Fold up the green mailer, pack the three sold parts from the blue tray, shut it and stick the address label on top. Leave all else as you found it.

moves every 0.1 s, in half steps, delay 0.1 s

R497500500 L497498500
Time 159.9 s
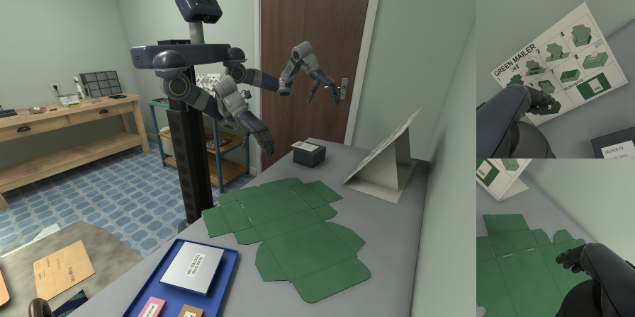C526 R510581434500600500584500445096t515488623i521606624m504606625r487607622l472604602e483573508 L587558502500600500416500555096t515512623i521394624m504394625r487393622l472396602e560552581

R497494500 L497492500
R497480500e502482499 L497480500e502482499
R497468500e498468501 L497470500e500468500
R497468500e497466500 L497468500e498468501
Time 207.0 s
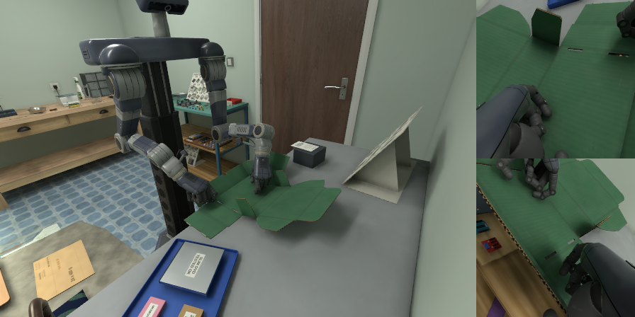C526 R458630421508600497596491473031t516516607i516578607m506544574r490541566l479539560e371585478 L506631444475596511488486598030t516485607i516422607m506456574r490460566l478461560e472596521

hold
R502502499
R508494494
R522480485
R536468481
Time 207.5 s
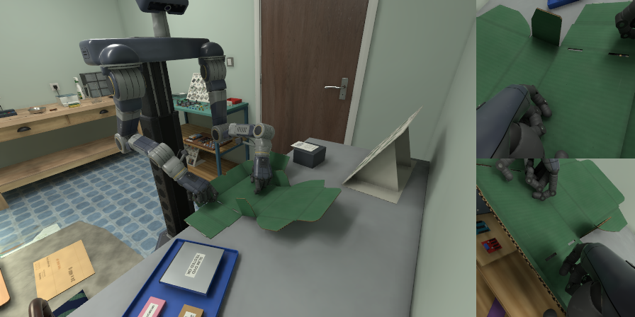C526 R459628420508600498596491473031t516516607i516578607m506544574r490541566l479539560e373587476 L506631444475596511488486598030t516485607i516422607m506456574r490460566l478461560e472596521

R548464483
R552466492
R555472508500498500500
R554480523500490500500
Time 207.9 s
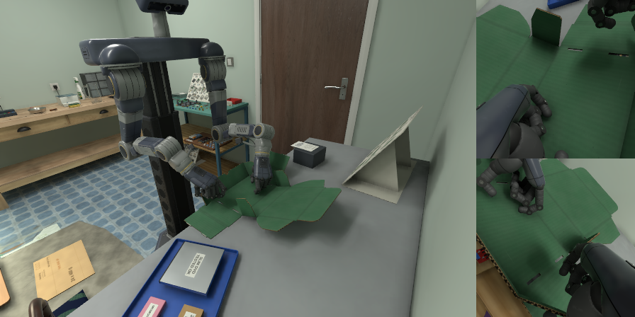C526 R469621418508600497596491473031t515515607i516578607m506544574r490541566l479539560e381592467 L506631444475596511488486598030t516485607i516422607m506456574r490460566l478461560e472596521

R548488538500478500500
R534500550500470500500
R522510557502468499500t502501499
R509518557502474499500
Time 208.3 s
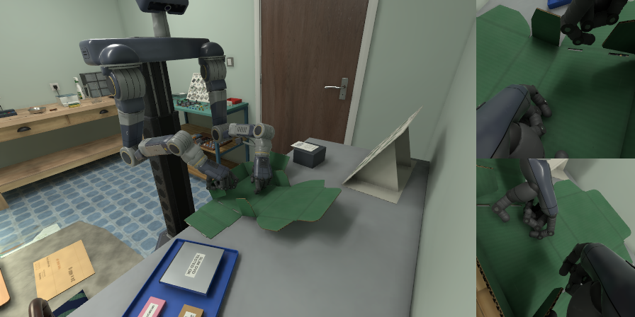C526 R478619427509600499599491490031t515515607i516578607m506544574r490541566l479539560e383594462 L506631444475596511488486598030t516485607i516422607m506456574r490460566l478461560e472596521

R497526551
R491528540
R488526527 Li497485504
R492520516
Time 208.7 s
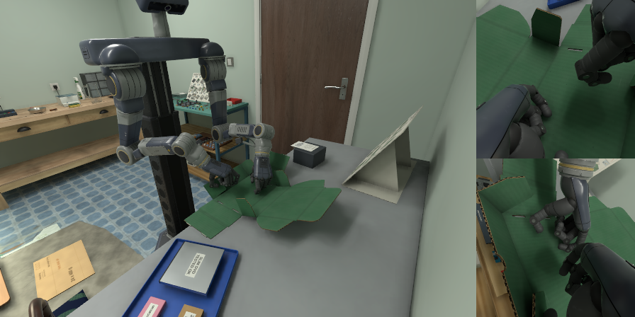C526 R477624438509600500600491499030t516516607i516578607m506544574r490541566l479539560e377592465 L506631444475596511488486598030t516485607i516422607m506456574r490460566l478461560e472596521

R497512505
R501498494t502499500
R507484479
R510474461500504500500
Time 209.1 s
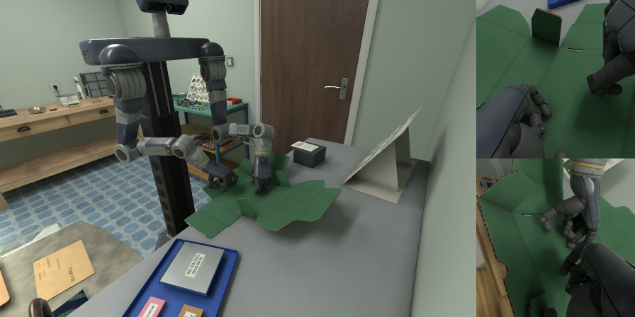C526 R476625438509600500600491499030t517516607i516578607m506544574r490541566l479539560e378592465 L506631444475596511488486598030t516485607i516422607m506456574r490460566l478461560e472596521

R506470447500510500500t500499500
R497474441500518500500
R487484444500524500500t499499500
R481492454500524500500t499500500
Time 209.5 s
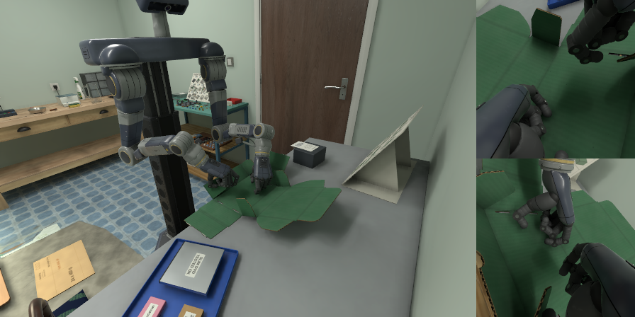C526 R477619427509600499599491489031t517515607i516578607m506544574r490541566l479539560e382594464 L506631444475596511488486598030t516485607i516422607m506456574r490460566l478461560e472596521

R485498468500518500500t499500500
R492500481500512500500
hold
R500500497
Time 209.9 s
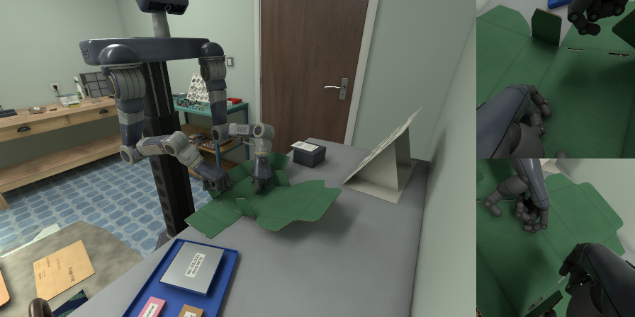C526 R474618421509600498597491477031t516515607i516578607m506544574r490541566l479539560e382593465 L506631444475596511488486598030t516485607i516422607m506456574r490460566l478461560e472596521

hold
hold
hold
R502502499
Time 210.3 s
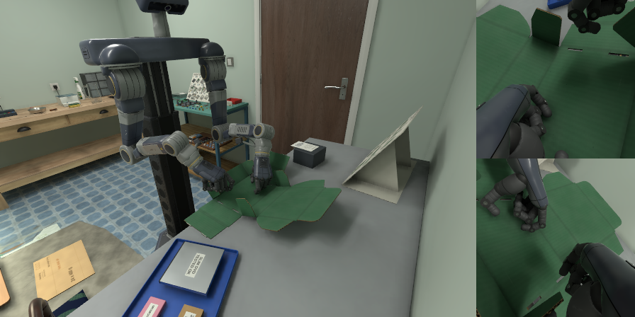C526 R474618421509600498597491477031t516515607i516578607m506544574r490541566l479539560e382593465 L506631444475596511488486598030t516485607i516422607m506456574r490460566l478461560e472596521

R503504498
hold
hold
hold
R499488493499492498500
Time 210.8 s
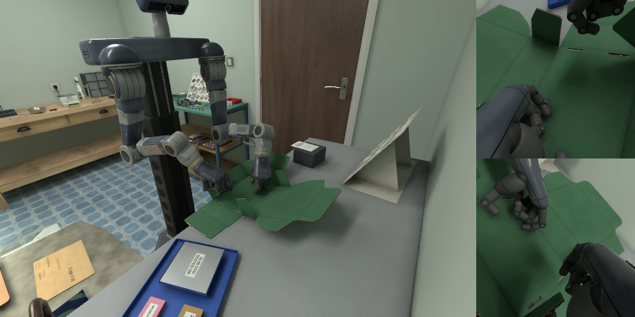C526 R474619421509600498597491477031t516515607i516578607m506544574r490541566l479539560e382593465 L506631444475596511488486598030t516485607i516422607m506456574r490460566l478461560e472596521

R500476487499480496500
R499466483499472493500
R494462479501468492500
R485468474501466489500
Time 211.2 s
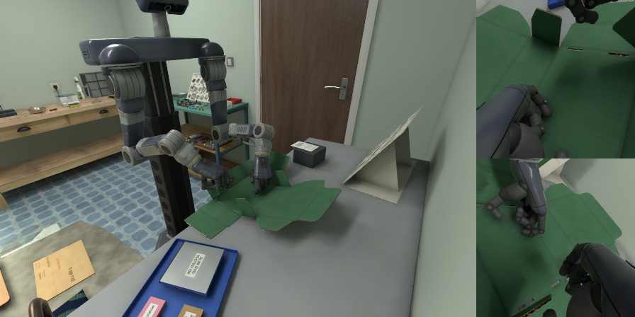C526 R473613418514599499599486493031t516515607i516578607m506544574r490541566l479539560e387595462 L506631444475596511488486598030t516485607i516422607m506456574r490460566l478461560e472596521

R472480468501466489500
R452502459503466488500
R436518451505468483500 Li497486504
R426528449505470481500
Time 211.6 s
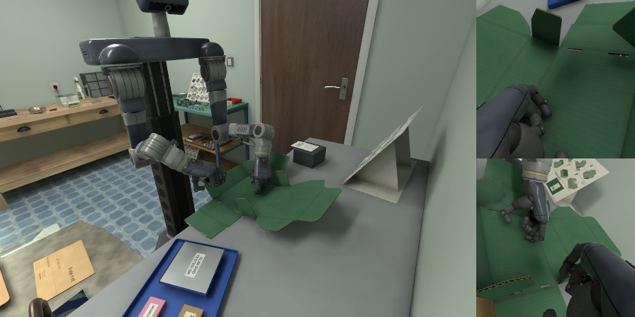C526 R465610411523597505595476518031t516515607i516578607m506544574r490541566l479539560e394596459 L506631444475596511488486598030t516485607i516422607m506456574r490460566l478461560e472596521

R425534450506470482500
R437542456505470483500
R455556462504474486500
R476574476505480491500
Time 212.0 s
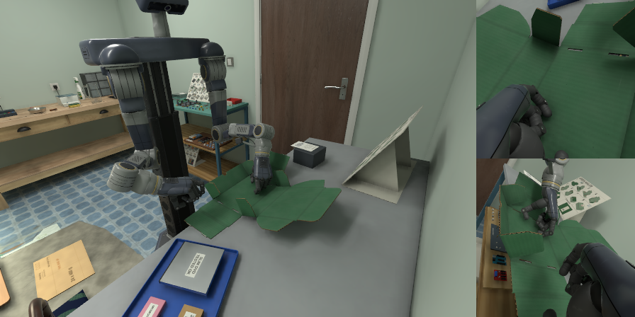C526 R451618401535592515584462537031t516515607i516578607m506544574r490541566l479539560e401597451 L506631444475596511488486598030t516485607i516422607m506456574r490460566l478461560e472596521

R497582490505486493500
R518564504502492496500
R532536515500496500500
R537500524
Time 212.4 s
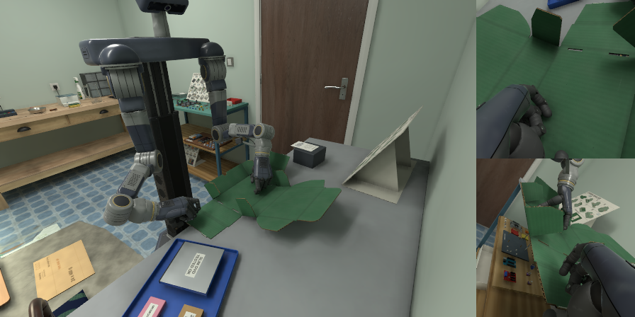C526 R451632400539590521578456544031t516515607i516578607m506544574r490541566l479539560e402597448 L506631443475596511488486598030t516485607i516422607m506456574r490460566l478461560e472596521

R536466523
R532436515
R531420511
R541416516
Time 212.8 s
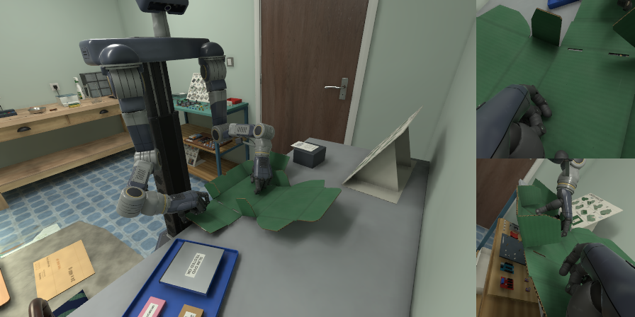C526 R458623404538590521579457544032t516515607i516578607m506544574r490541566l479539560e401597450 L506631443475596511488486598030t516485607i516422607m506456574r490460566l478461560e472596521

R548420526
R551430536502500499500
R556442545t499501499
R559458555
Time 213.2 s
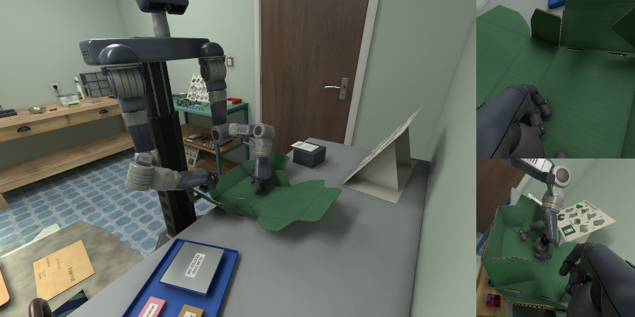C526 R469606411538590521578456544031t516515607i516578607m506544574r490541566l479539560e401597449 L506631443475596511488486598030t516485607i516422607m506456574r490460566l478461560e472596521

R557470562
R547482552t500501500
R529490533
R499496498
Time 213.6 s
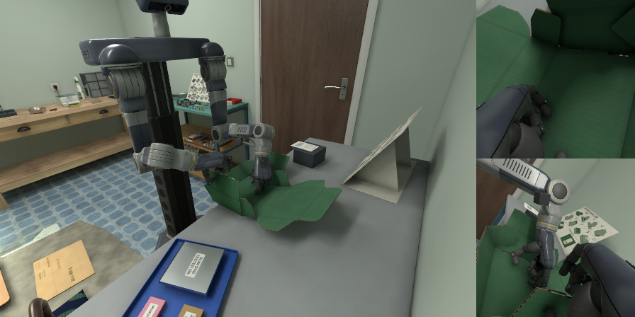C526 R480600423538590522578456544030t515516607i516578607m506544574r490541566l479539560e399597451 L506631443475596511488486598030t516485607i516422607m506456574r490460566l478461560e472596521

R470498465
R451498442497506505500
R444496435494514512500
R454488458494520515500
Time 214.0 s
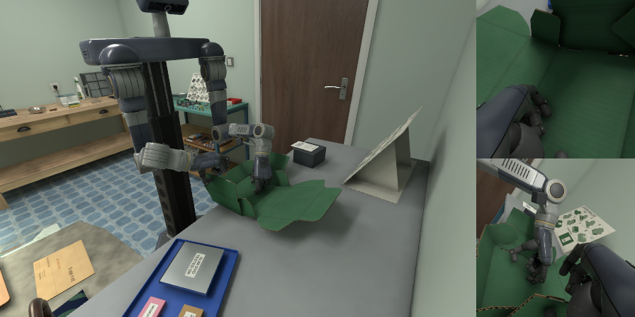C526 R473599415536591519581459542030t515516607i516578607m506544574r490541566l479539560e402597449 L506631443475596511488486598030t516485607i516422607m506456574r490460566l478461560e472596521

R469480486494526518500t501499500
R481478508493530521500
R489478519495532519500t500499500
R495486527499532518500
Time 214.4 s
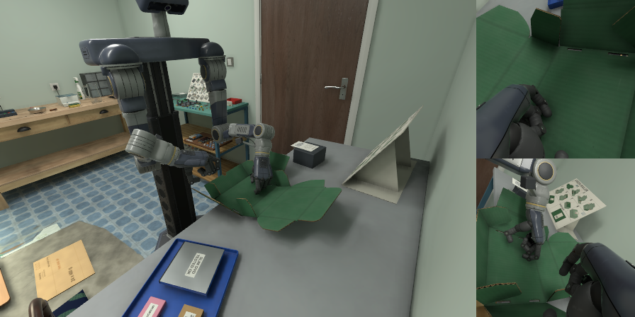C526 R466595412526596508593473525031t516515607i516578607m506544574r490541566l479539560e399597452 L506631443475596511488486598030t516485607i516422607m506456574r490460566l478461560e472596521

R500494533504530518500
R508504542508530514500
R516512549510532513500 Li498486505
R518518552511534511500
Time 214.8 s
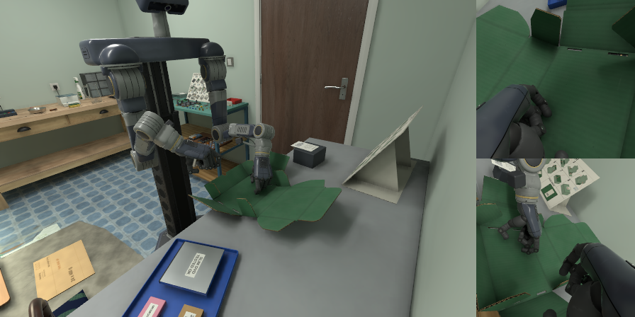C526 R466595420516599506599484501031t516515607i516578607m506544574r490541566l479539560e391596458 L506631443475596511488486598030t516485607i516422607m506456574r490460566l478461560e472596521

R518520552514532512500
R517520553514532512500 Li497487505
R515518552511532511500
R511514540510524510500
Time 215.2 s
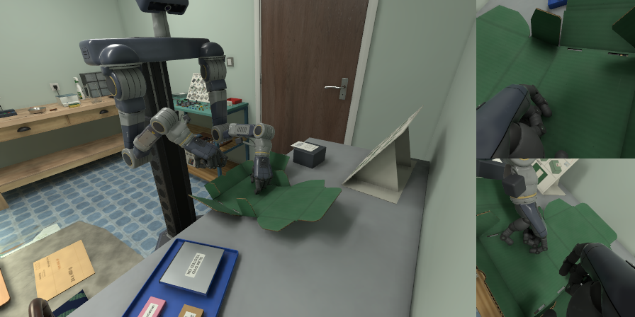C526 R469599433509599513597495475031t516515607i516578607m506544574r490541566l479539560e384595460 L506631443475596511488486598030t516485607i516422607m506456574r490460566l478461560e472596521

R508510527508516507500
R507506512502510503500
hold
hold
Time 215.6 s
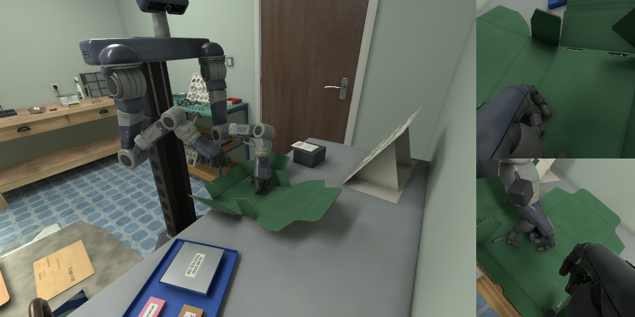C526 R471601438507599516593499464031t516515607i516578607m506544574r490541566l479539560e383595459 L506631443475596511488486598030t516485607i516422607m506456574r490460566l478461560e472596521

hold
Rt500500501i500501502m500500501
Rt501496508i500507510m500501512r499500503l500499501
Rt503487514i502517516m499511532r499501525l501497513
Rt499478514i503521513m498539546r497526551l499509537
Rt498479507i505514506m499558535r497559549l494542546
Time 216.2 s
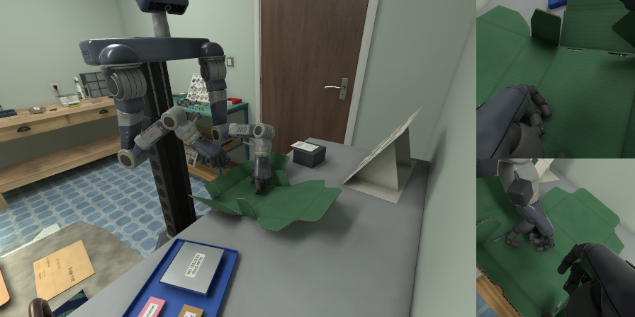C526 R471601438507599516593499464051t518506619i517593622m505549600r490539584l479536570e383595459 L506631443475596511488486598030t516485607i516422607m506456574r490460566l478461560e472596521

Rt499488501m499548515r499557526l492562527
Rt499496499i502503499m500522501r500538503l495549504
Rt499497499m500508499r500516498l500522494 Li498486504
Rt499498500l500510495
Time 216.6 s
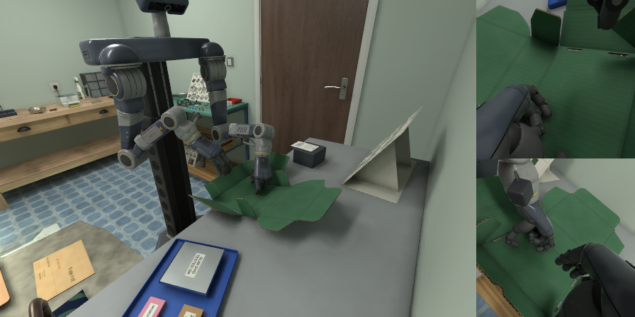C526 R471601438507599516593499464096t515490623i521604625m504603625r487602623l472597606e383595459 L506631443475596511488486598030t516485607i516422607m506456574r490460566l478461560e472596521

hold
R500502500t500502501i500499501m500498501r500500499l499502499 Li497486504
R501514502t500510501i500490501m500489500r500491500l500496502
R505534506501498502500t500509501i500491501m500489500r500488500l500493504
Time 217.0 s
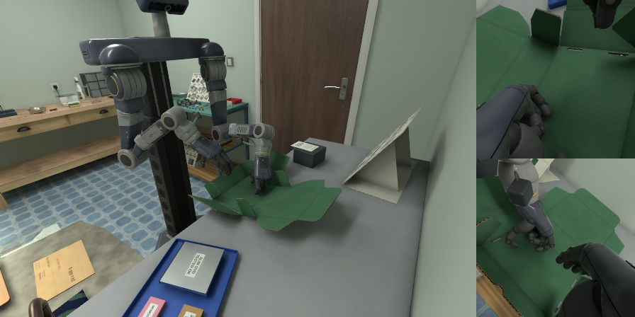C526 R471601438507599516593499464096t515489623i521605624m504604625r487606622l472602603e382594459 L506631443475596511488486598030t516485607i516422607m506456574r490460566l478461560e472596521

R506558508t500506500i500494500m500495500r500495500
R507578505t500504500i500498500m500499500r500497500e460482534
R507576499t500510501i500494501m500497500e476486524
R513556490501500502500t500501500i500499500m500498500e501500504
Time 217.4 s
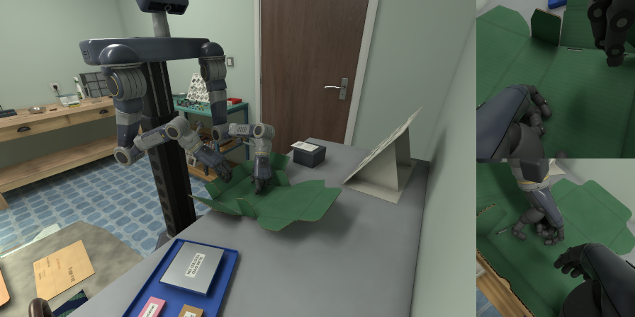C526 R472615439505598516594501465081t515499624i521595625m504596625r487596622l472595607e376592464 L506631443475596511488486598030t516485607i516422607m506456574r490460566l478461560e472596521

R524530481504500512500e538516477
R533506471508500519500e577526449
R535496470510500525500
R530500476511500530500
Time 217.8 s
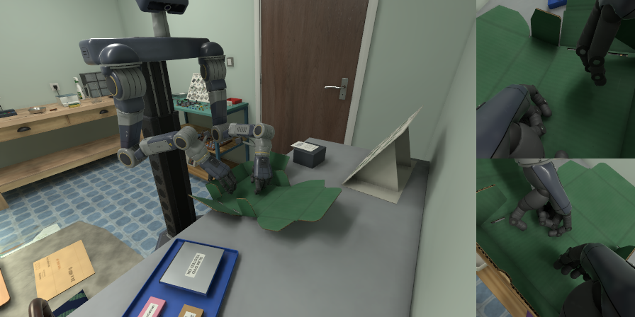C526 R477620435495598521593512466081t515498624i521594625m504594625r487595622l472595607e390596455 L506631443475596511488486598030t516485607i516421607m506456574r490460566l478461560e472596521

R524506481511500530500
R519510485510500528500t500503501
R513516490507500522500
R503522495505500516500
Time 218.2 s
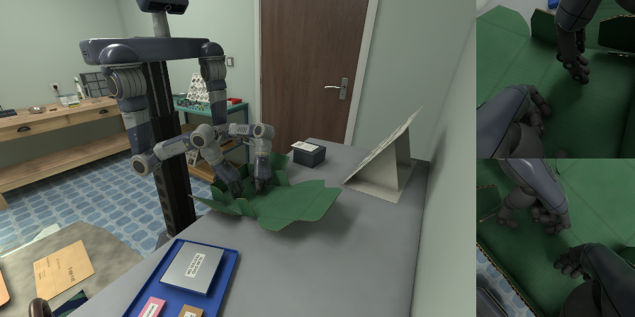C526 R480621432474592528588535467083t515496624i521594625m504594625r487595622l472595607e404597445 L506631443475596511488486598030t516485607i516421607m506456574r490460566l478461560e472596521

R499520498505500509500t499506501 L504506505507498502500i498487505
Rt499506501m500501500 L513482507507494502500
R496514501t499506501 L527452505506484501500
Rt499507501m499502500 L537426501505476496500i499500500e512494470
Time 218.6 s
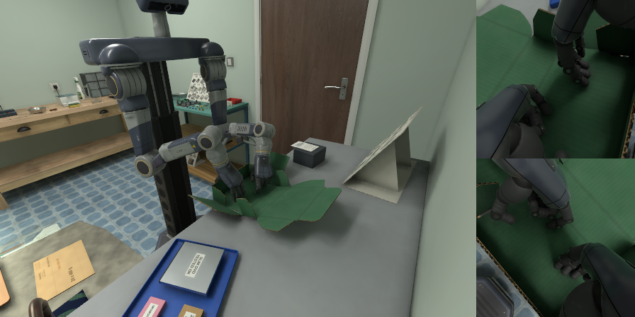C526 R481622432470591529586539468082t516496624i521594625m504592625r488594621l472595607e406597444 L508627445474596512484484597036t516485607i514410612m506456574r490460566l478461560e473596519

R496514501t499508501m499503500 L538412500504470492500i501510497
Rt499509501 L534412498505468491500i502511496
Rm499504501r500502500 L530426496505472491500
Rt498509501m499504501 L522446495504480492500i501503499
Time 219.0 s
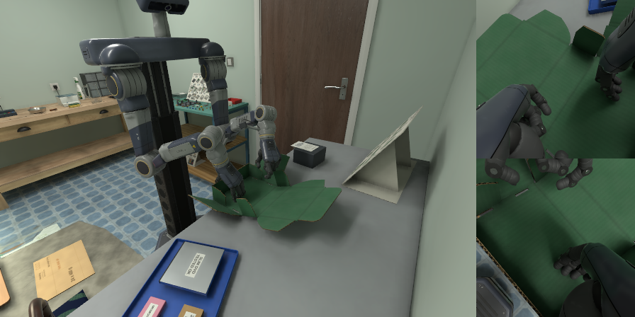C526 R481622432470591529586539468081t516497624i521594625m504592625r488594621l472595607e406597444 L517609444478597509461483591031t516485607i516420608m506456574r490460566l478461560e477594512

Rm499505501r500503500 L513468497502488496500
Rt498509501
Rt498510501
Rm499506500r499503500
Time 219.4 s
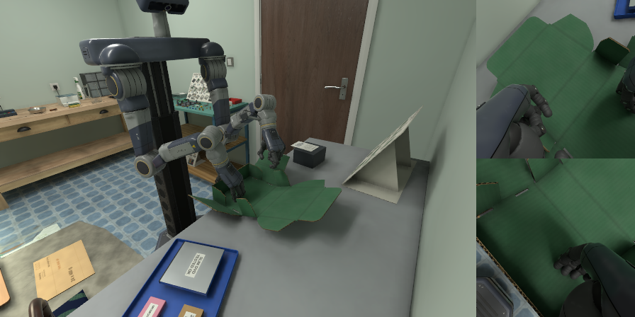C526 R481622432470591529586539468080t515498624i521594625m504593625r488594621l472595607e406597444 L519603444480598508454483587030t516485607i516421608m506456574r490460566l478461560e478593510

Rm499506501
Rm499506501 Lt500501502i499497501m500500501
Rt498509502 Lt501511509i499486504m499495514r500500503l501500502
Rm499507501r500503501 Lt501526512i502466505m498470536r498488532l501499518
Rt498510502 Lt500539504i504457498m498441537r496451548l496475542
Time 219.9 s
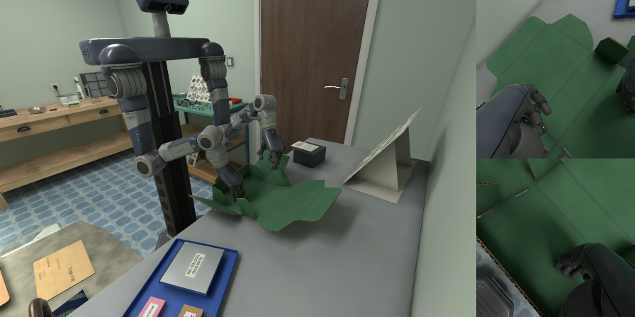C526 R481622432470591529587539468081t515497624i521594625m504593625r487595622l472595607e406597444 L519603444480598508454483587056t517497617i515403614m505449594r490460577l479462566e478593510

Lt497539490i506470495m499429518r497419533l490435535
Rt498511501 Lt498525487i504485494m500443496r499425504l490422505
Rt498512501r500503500 Li502494497m500473491r501458489l494446484
Rm500507500 Lm500489495l500478485
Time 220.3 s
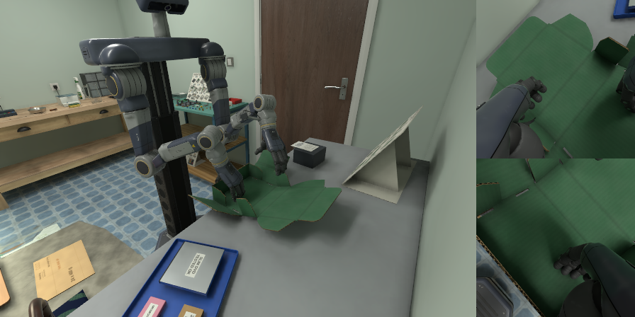C526 R481622432470591529587539468081t515499625i521594625m504594626r487595622l472595607e406597444 L519603444480598508454483587096t515535608i521372607m504373609r487374608l468384593e478593510

Lt500501499i500499500m500498500r501498499l502493493
Rr500503499 L504500499500496500500t500492507i500509508m500508508r500506505l503501502
L507502499500490500500i500502501m500501500r500504504l501501502
Rt499510500 L513502500500484500500t500489507i500506503m500503501r500505504l501503503
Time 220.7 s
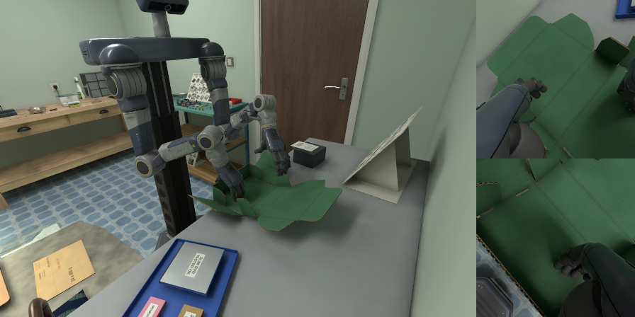C526 R481622432470591529586539468080t515500625i521594625m504594625r488596621l472595607e406597444 L520603444479598508451483586096t515530612i521376612m504375613r487375609l471380589e478593510

Rr500502500 L518502501500478500500t500498501i500505504m500504504r500504504l501504504
L523504500500474500500i500502503m500503504r500504504
Rt498508501r499501500 L523504500500472500500t500502500i500503503m500504504r500503502
Rt498507501 L523504500500470500500t500499501i500503502m500503502
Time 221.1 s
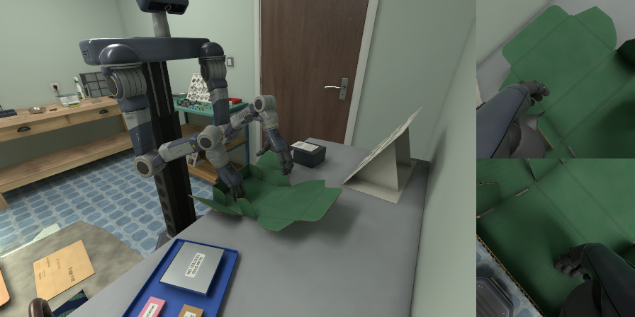C526 R481622432470591529586539468078t515501624i521594625m504594625r488596621l472595607e406597444 L524604444478598503436483575096t515528614i521379614m504378616r487380614l472384594e478593509

L523506500502472499500
Rt498507501 L520516499502478499500t500497501i500503502m500503501
L513530500500484500500t500488505i500508503m500505501
Rr500501500 L504536502t500498501i500501501m500501501
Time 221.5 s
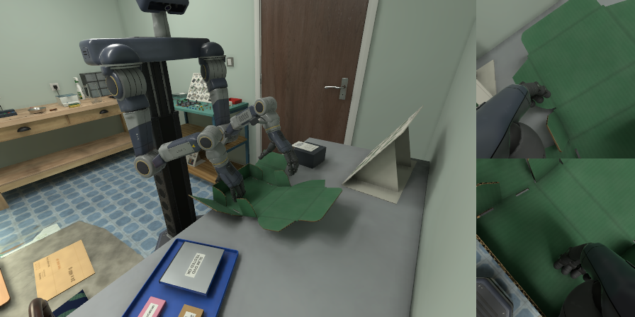C526 R481622432470591529587539468080t515500624i521594625m504594625r487595621l472595607e406597444 L529608444478598500423483562096t515522617i521384618m504383618r488380614l472385594e477593510

L500532503500498500500t500503499i500497499m500498500
Rt499507501 L498522501
Rm499507501 Li500498499
hold
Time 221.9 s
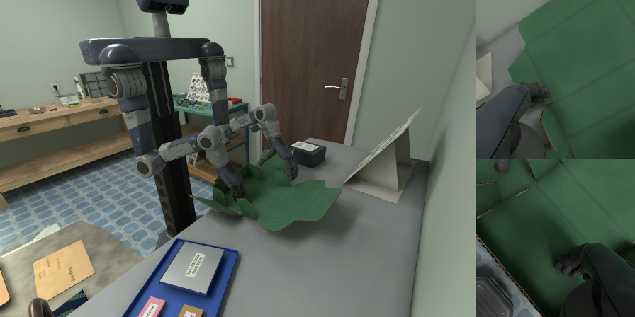C526 R481622432470591529587539468080t515499624i521594625m504594625r487595621l472595607e406597444 L528612444478598500423483561096t515525616i521381616m504381618r488380614l472385594e475594512

Rr499500500
hold
L497504502
Rm500508501 L492506506
L489508509
Rr500500501 L490508510
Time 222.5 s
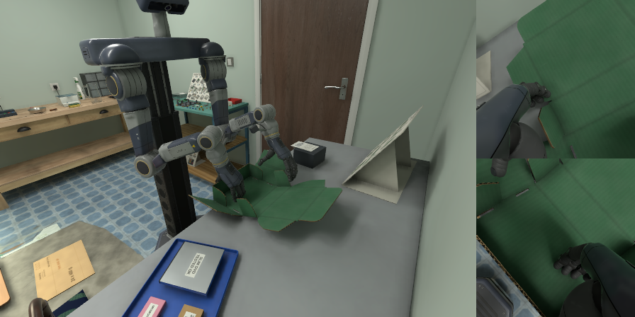C526 R481622432470591529587539468080t515499624i521594625m504594625r487595621l472595607e406597444 L527613445478598500423483561096t515525616i521381616m504381618r488380614l472385594e474595514

L486498514
L478484517
L472480522
L468482528
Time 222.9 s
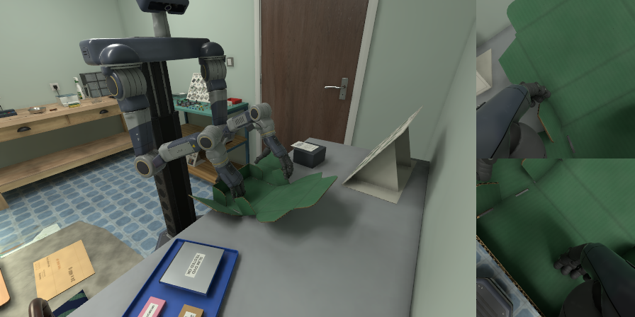C526 R481622432470591529587538468080t515499624i521594625m504594625r487595622l472595607e406597444 L523611449478598500423483561096t515525616i521381616m504379617r488380614l472385594e472596518

Rm499509500r500501500 L465488530
L462494530m500503501
L462502530499500498500
L465512530496500495500m500504501
